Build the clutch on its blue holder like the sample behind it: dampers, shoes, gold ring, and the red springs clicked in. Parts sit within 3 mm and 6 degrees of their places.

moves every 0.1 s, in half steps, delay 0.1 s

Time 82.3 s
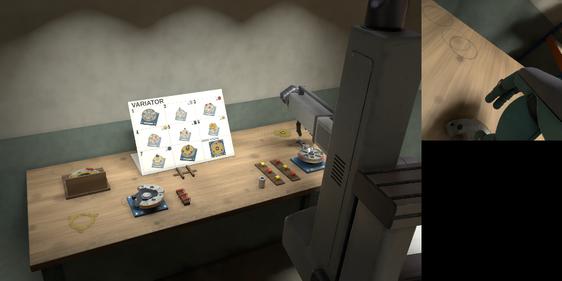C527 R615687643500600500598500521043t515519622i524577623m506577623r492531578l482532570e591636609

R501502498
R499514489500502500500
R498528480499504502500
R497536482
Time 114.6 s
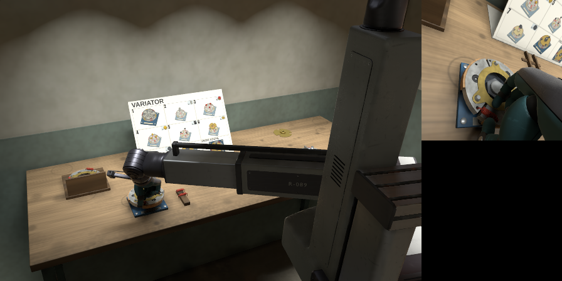C527 R447690510497599489513511598002t517532604i518564605m506534582r492530574l482531566e473635481

R518474508500494500500i500499500m500501503r500501503
R535476515502486501500i500499500m500501502
R557482526504480499500m500501502
R573486534506474500500m500501502l500501501
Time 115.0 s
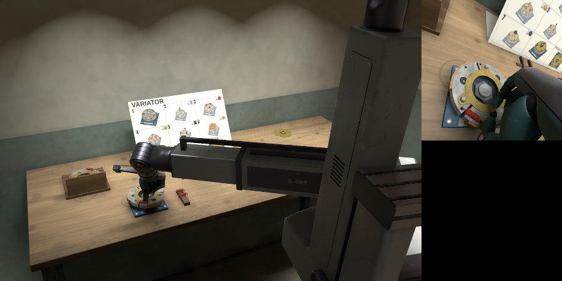C527 R455685513499600490504510599002t517532604i518564605m507535585r492531578l482532570e482631483

R576492539506468500500m500502501
R572496544506468500500
R562500549506468500500
R553502552506468500500
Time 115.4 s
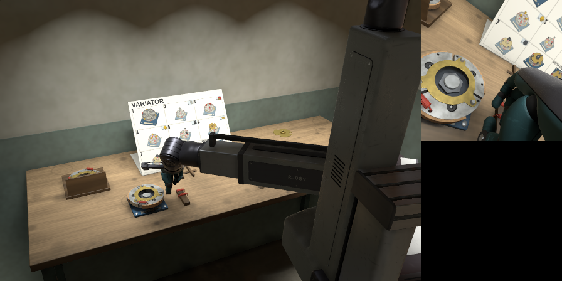C527 R470684523500600495479505598002t517532604i518564605m507536586r492531578l482532570e502631489

R544510554508470500500
R536520551508474502500
R526528538504480501500
R516530524502488501500
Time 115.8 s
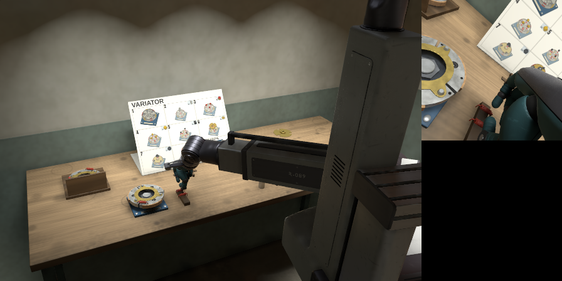C527 R478688533500600499460501592002t517532604i518564605m507537586r492531578l482532570e514635497

R509520511
hold
hold
hold
R502512501
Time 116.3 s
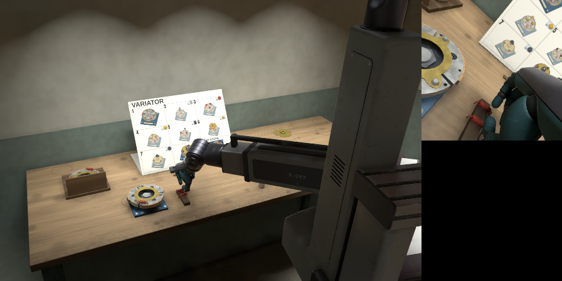C527 R479691534500600500458500591002t517532604i518564605m507537586r492531578l482532570e515637498

R504526501499500502500
R504528501
R504522501
R502520501
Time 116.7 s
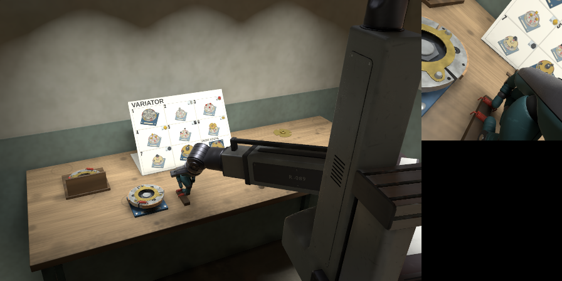C527 R479696534500600500458500591002t517532604i518564605m507537586r492531578l482532570e516642498

R501518503
R501510503
hold
hold
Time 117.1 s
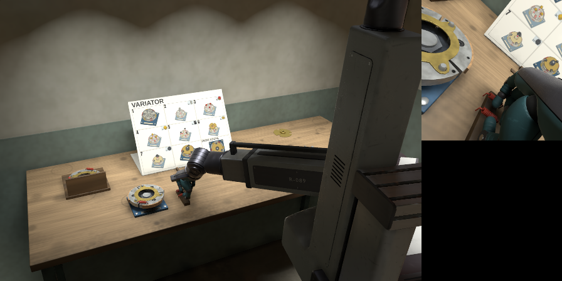C527 R479699534500600500458500591002t517532604i518564605m507537586r492531578l482532570e516644498

Rt500502500i500498500
Rt501505500i501495499
Rt500505500
Ri501495499
Ri501495499
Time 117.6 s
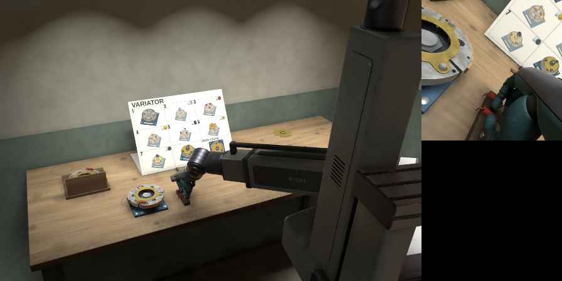C527 R479699534500600500458500591000t518537604i519559604m507537586r492531578l482532570e516644498

Rt500501500i500495499
Rt500502500i500496499
Rt500500499i500499499m500499500l501500500
Rt501502497i501498498m500498496r500499496l501499497
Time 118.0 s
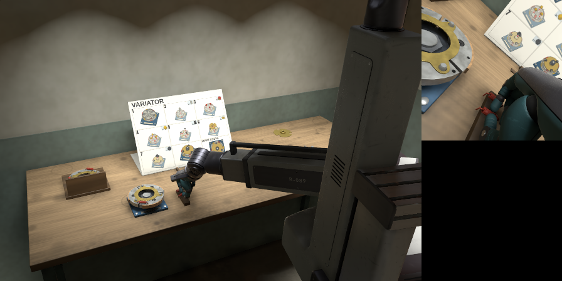C527 R479699534500600500458500591000t517537605i519555604m507537586r492531578l482532570e516644498

R501492503l502499496
R501482503t501504498i501497499m500498496r500499496
R501474503t500503498i500496498m500498496r500499496l501499496
R499470502500498500500m500498496r500499496
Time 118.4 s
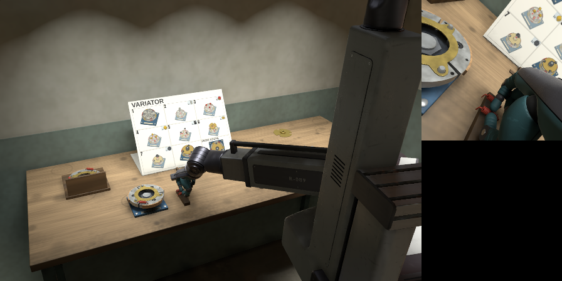C527 R479696534500600500458500591000t518538604i520555603m507534582r492530574l483531566e516641498

R491456501500496500500m500499496r500499496l501500497
R479440502500492500500
R456438501500484500500m500500497r500500497l501500498
R435444501500478500500
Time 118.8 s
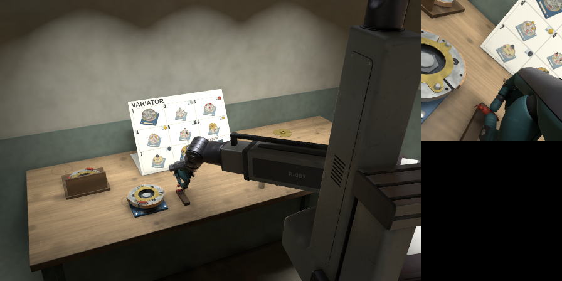C527 R475685534500600500453500588000t518537604i519555603m507533578r492529571l483531562e512632499

R418464500500472500500
R410486499499468502500m500500499r500500498
R406500500499466502500
R408506500499466502500
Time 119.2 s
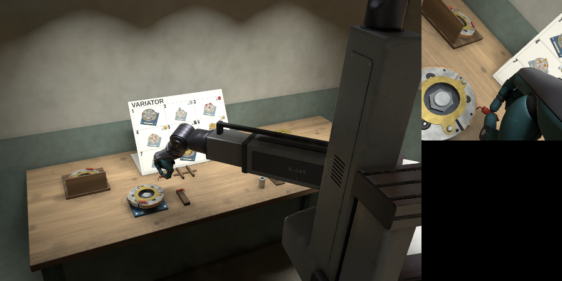C527 R457679533500600500435500576000t518537604i519555603m507533576r492529569l483530561e497628503

R414520500499470502500
R427534500499474502500
R451540501499482502500
R477538501499490502500
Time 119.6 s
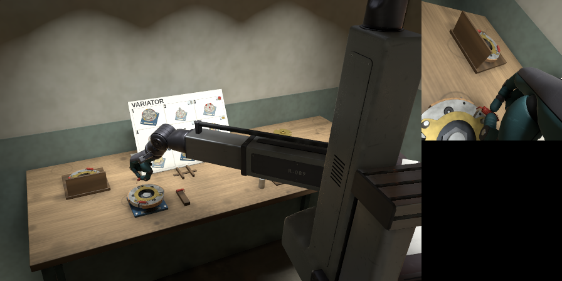C527 R439684533500600500420500560000t518537604i519555603m507533576r492529569l483530561e484633508

R491522501
R499508502
hold
hold
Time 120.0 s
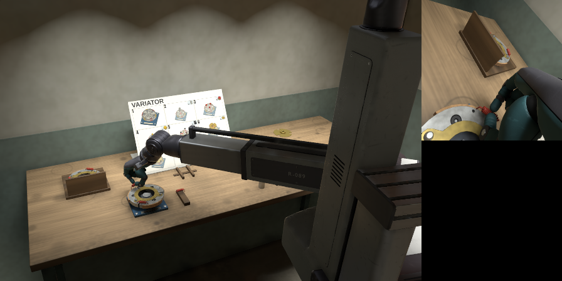C527 R436688533500600500418500558000t518537604i519555603m507533576r492529569l483530561e484636508

R502500501492504491500
R502500501486506485500
R501500503487506488500
R501500503490504491500
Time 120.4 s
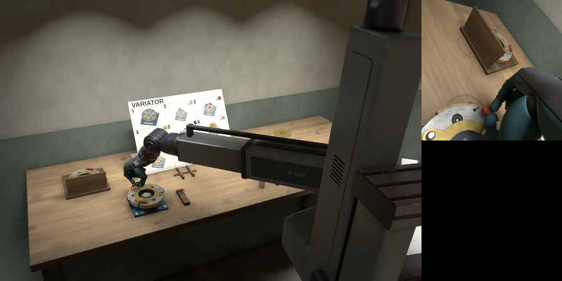C527 R437688532506600494420509560000t518537604i519555603m507533576r492529569l483530561e480634511

R501502503494502494500
R501504503
R502506501
R502506501
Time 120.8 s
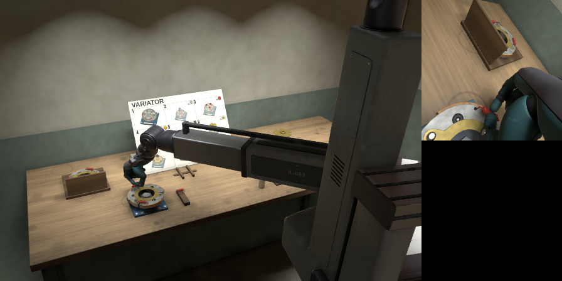C527 R437689532510599490422514561000t518537604i519555603m507533576r492529569l483530561e478634512

R501508503
R501510503
hold
hold
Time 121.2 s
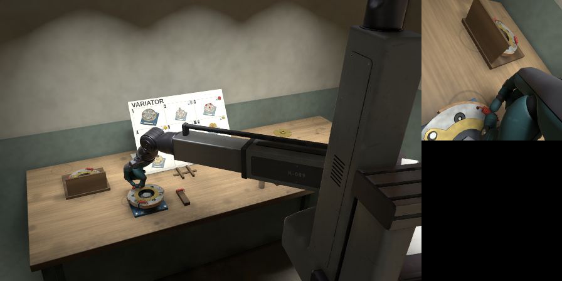C527 R437691532510599490422514561000t518537604i519555603m507533576r492529569l483530561e478636512

hold
R501508503t500509494i502492495m500500501l500501502
R501518503t501515489i503486490l500501501
R502524501t502520485i504482486m500500498r500500497l501500499
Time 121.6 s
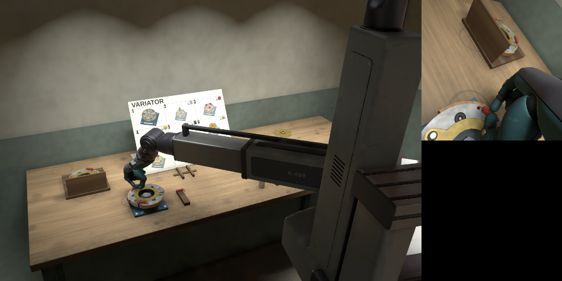C527 R437691532510599490422514561000t518538604i521555603m507533576r492529569l483531561e478636512

R502528501m500499496l501500498
R502528501t503520487i503481486m500499496r500500496l501500497
Ri504481486m500500496r499500496
hold
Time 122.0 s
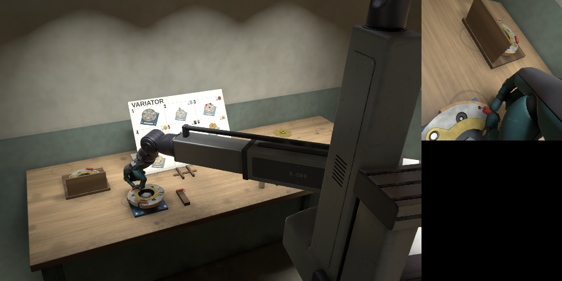C527 R437692532509599490422513561000t517538603i520556602m507532572r492529565l483531558e478637512

hold
R504512501t503516491i503484490m500500499r500500498l501500499
R504496501t502513493i502487492
R504492501t502511494i502489493
R504490501t502509494i502490494
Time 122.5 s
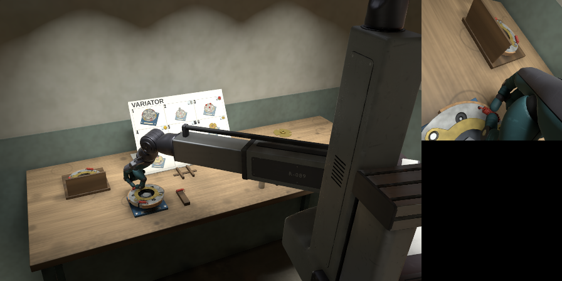C527 R437691532510599490422514561000t517538604i520555603m507533570r492529564l483531557e478636512

R502490501t502508495i501492495
hold
Rt502507495i502493495
Rt502506496i502493496
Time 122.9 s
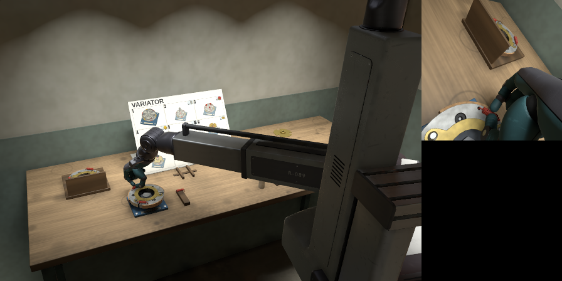C527 R437690532510599490422514561000t517538604i519555603m507533570r492529564l483531556e478635512

Rt501508495i501492495m500500501l500500502
R502502501t502516489i502486490m500500503r499501501l501500503
R502508501i501486489m500500502l500500502
Rt502506497i502494496m500500499r500500499l501500500
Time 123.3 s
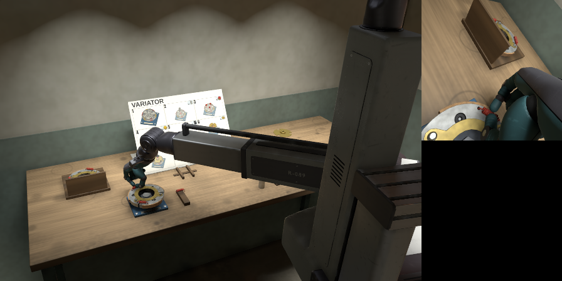C527 R437691532510599490422514561000t516538605i519555604m507533572r492529565l483531558e478636512

Rt501500500i501500500l500500498
Rt500499500i500501500
Rt500498500i500501500r500500499
Rt501498500i501502500
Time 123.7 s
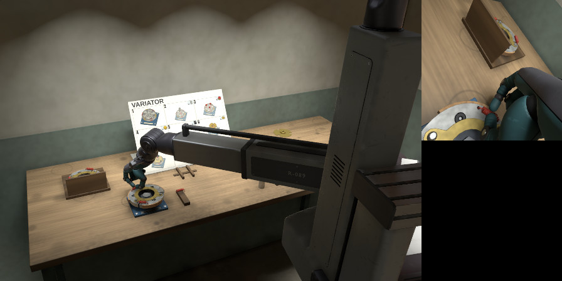C527 R437691532510599490422514561000t517537605i521556603m507533570r492529564l482531556e478636512

Rt501496500i501503501
Rt501493501i500509502m500500505r500500503l500500502
Rt499494500i498509502m500502509r500499506l500500508
Rt500498499i498505501m500502509r499501509l500501510
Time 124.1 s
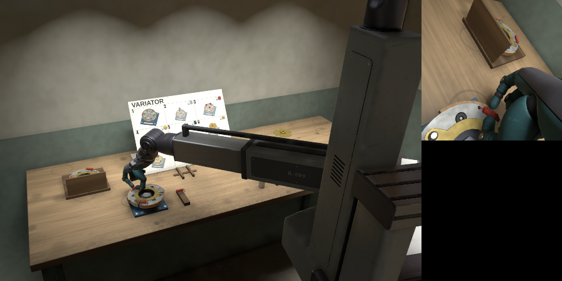C527 R437691532510599490422514561002t518531605i521563605m507533575r492528567l482531559e478636512

R501498503t499501499i498500500m499503509r499501506l500501506
R501486503m499502507r499501504l501500505
R505472504500502500500i499499500m500501506r500501503l500500505
R523464507501508503500m500501504r500501503
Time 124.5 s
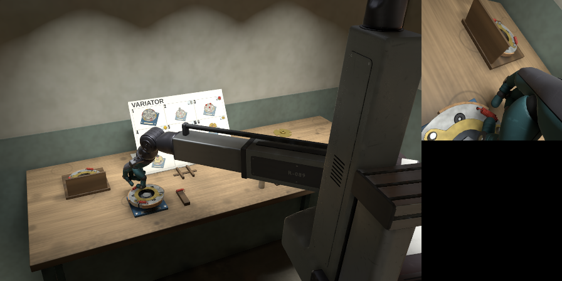C527 R437689532510599490422514561003t517531604i519564605m506536585r492530575l482531567e478633512

R543460509503514503500r500501503
R570466516505524504500r500501502l500501502
R592480521507532504500
R600492523509534505500
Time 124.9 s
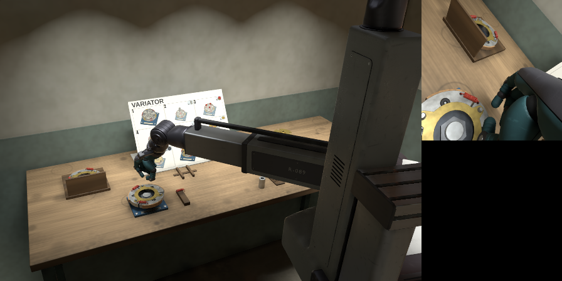C527 R451682535505600492434509574003t517532604i519564605m506536587r492531578l482532570e492628509

R600502523509534505500
R594518521509534505500
R586534519508530502500
R558540514506520500500
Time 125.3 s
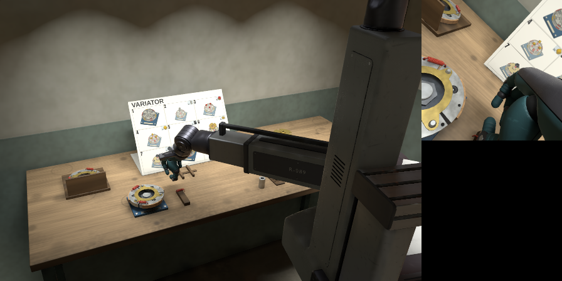C527 R472685539500600498454501589003t517532604i519564605m506536587r492531578l482532570e509633504

R531540508504510499500
R513526504
R505510504500502500500
hold
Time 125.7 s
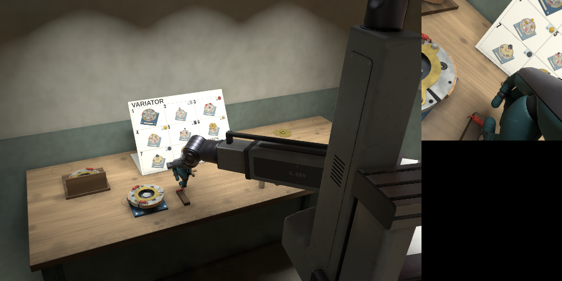C527 R476691540499600500458500591003t517532604i519564605m506536587r492531578l482532570e512638503

hold
R504512501
R504524501
R504526501499500497500
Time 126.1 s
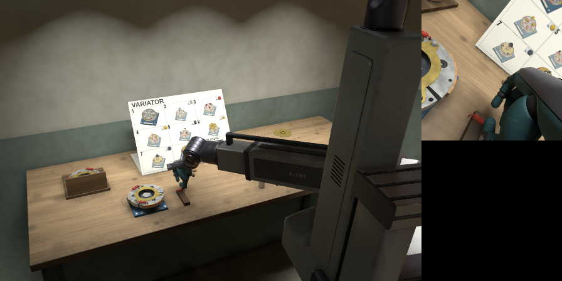C527 R476694540500600500458500591003t517532604i519564605m506536587r492531578l482532570e512640503

R504524501
R501520503
R501518503
R501512503
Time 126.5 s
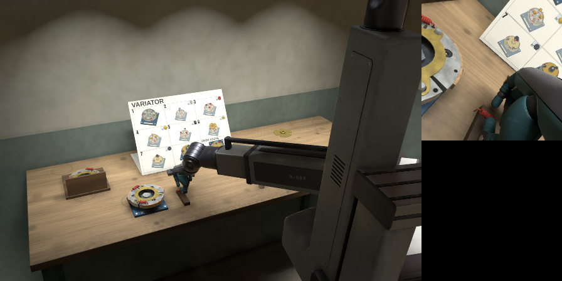C527 R476699540501600500458500591003t517532604i519564605m506536587r492531578l482532570e512644504

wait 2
Rt500502500i500498499
Rt500505500i500495499
hold
Ri500495499
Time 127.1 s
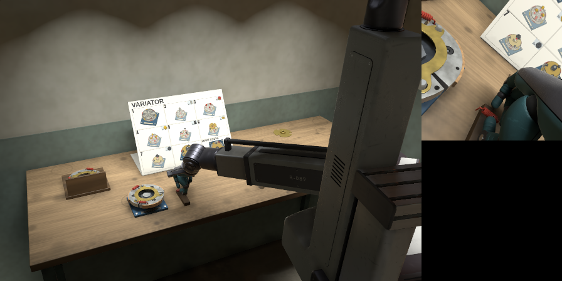C527 R476699540501600500458501591000t517534604i519561604m506536587r492531578l482532570e512644504

Ri501495499
Rt501502500i501495499
Rt501502500i501495499
Rt500499499i500499499
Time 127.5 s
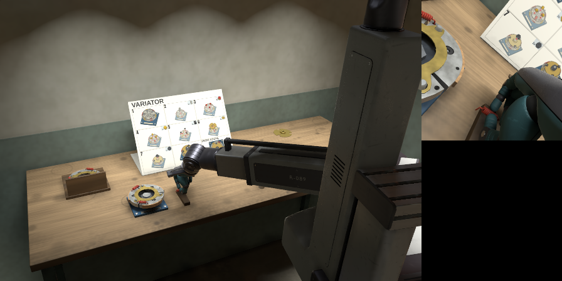C527 R476699540501600500458500591000t517537604i519555604m506536587r492531578l482532570e512644504

Rt500502498i500497498m500499497r500499497l501500498
Ri500498498m500498496r500499496l502500497
R502498501t501504498i501497498m500498496r500499496l502499496
R502490501m500498496r500499496l501499496
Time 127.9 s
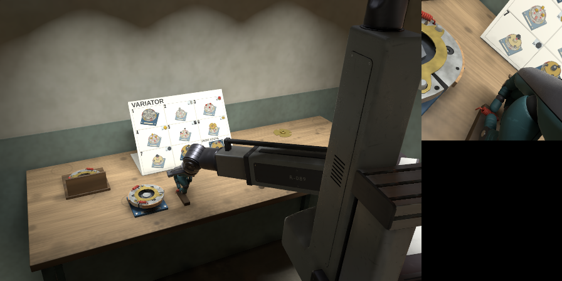C527 R476699540501600500458501591000t518537604i519555603m506535584r492530575l482532568e512644504

R501480503t500503498m500498496r500499496l501499496
R501472503499498502500m500499496r500499496l501500497
R497466501499494502500m500499496r500499496
R492456498500478500500
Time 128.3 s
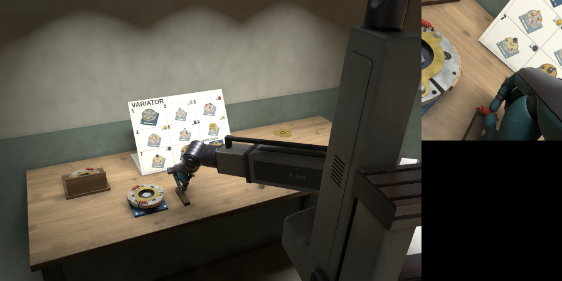C527 R476694540500600500457500590000t518537604i520555603m506533579r492529571l483530563e512639504

R487450494500462500500m500500497r500500497l500500499
R482454492500448500500
R476466488500438500500
R474478488499432502500
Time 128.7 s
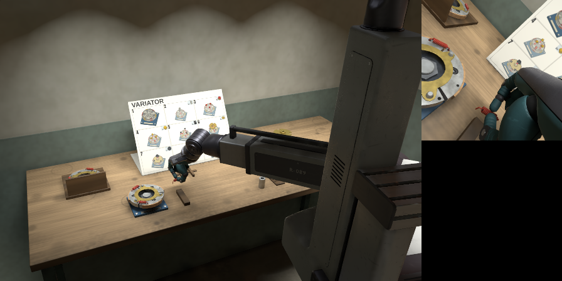C527 R473684538501600500431501572000t518537605i520555603m506533576r492529569l483530561e515631507

R474488488497430501500
R475496486497430501500
R474500488499430502500
R474506488499430502500
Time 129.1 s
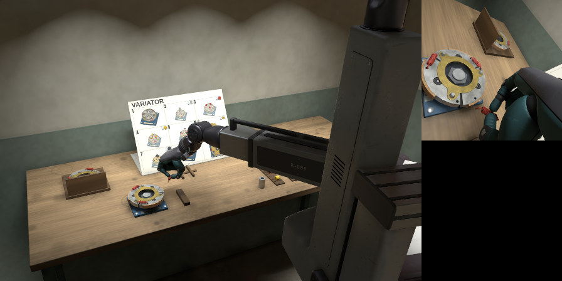C527 R467682534501600500404501527000t518537604i520555603m506533576r492529569l483530561e513630517

R475510486497432501500
R477514486497436501500
R480518490498442499500
R485522493498456499500
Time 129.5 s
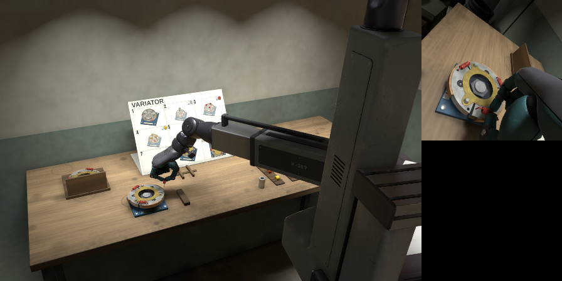C527 R461684531500600501403500477000t518537604i520555603m506533576r492529569l483530561e505633526

R489522494498470499500
R497514497498484499500
R500504500
hold
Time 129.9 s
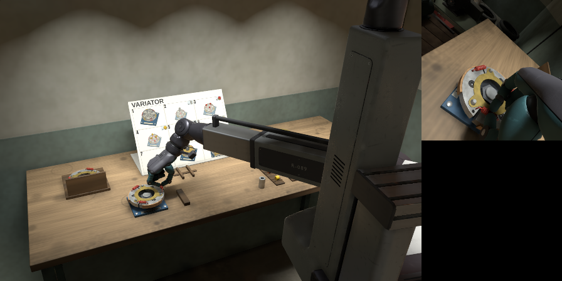C527 R459688530500600500409500458000t518537604i520555603m506533576r492529569l483530561e502636529

hold
R501500503501506490500
R501502503503510482500
R499504502505508483500t500504497i500497499r500500498
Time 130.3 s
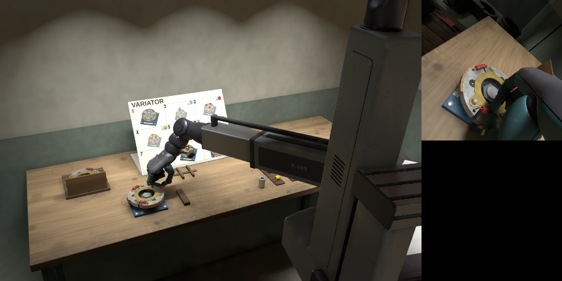C527 R459688530507600501408507461000t518537604i520555603m506533576r492529569l483530561e499634528

R499502502505506483500
R501500503504506487500
R501500503502504492500
R501502503
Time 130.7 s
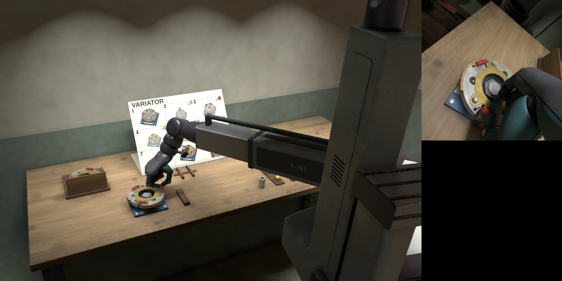C527 R459689530517598504408517466000t518538604i519556604m506533576r492529568l483530561e495633527

R501504503
R501506503
R501508503
R502508501
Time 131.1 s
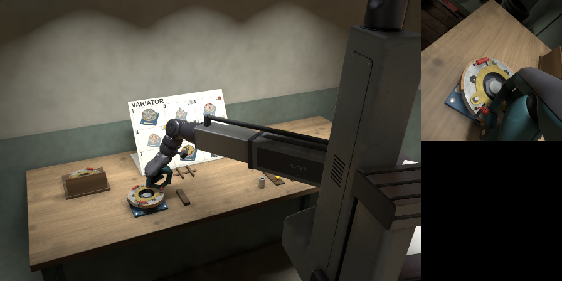C527 R459690530517598504408518466000t518538604i519556604m506533576r492529568l483530561e495634527

R502508501
hold
R501502503
hold
hold
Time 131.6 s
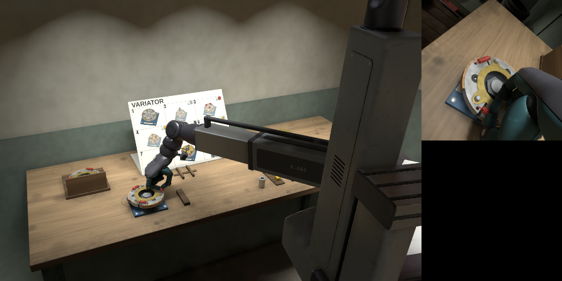C527 R459691530517598504408517466000t518537604i519555604m506533576r492529568l483530561e495635527

R501510503t500508494i501492495m500500501r499500500l501501501
R501518503t501515489i503487490r499500499
R501526503t502520485i504482487m500500498r500500497l501500499
R502528501m500500496r500500496l501500498
R502528501i504483488m500499496l501500497
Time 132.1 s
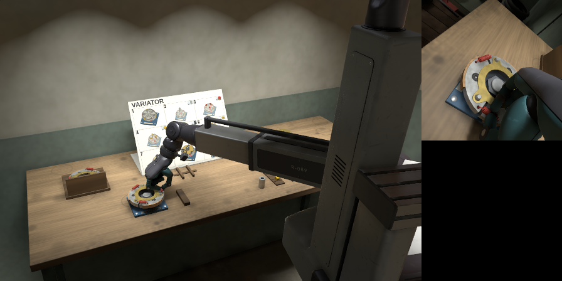C527 R459692531517598504408517466000t518537604i520555601m507533575r492529568l483531560e495636527

Rm500499496r500500496
hold
hold
R502510501t502516489i503486491l501500499
R502496501t501513492i502488494
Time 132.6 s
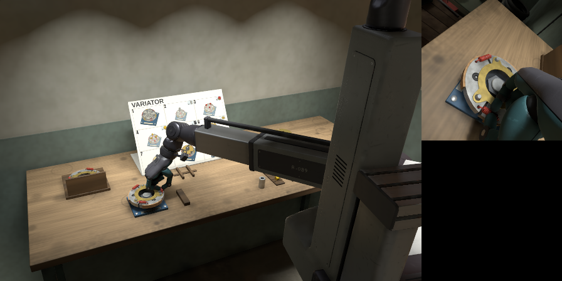C527 R459692531517598504408517466000t518537604i520555601m507532570r492529564l483531557e495636527

R502490501t501511493i502490495
R502488501t501509493i502491495
Rt500508494i501492495
Rt501507495i502493495
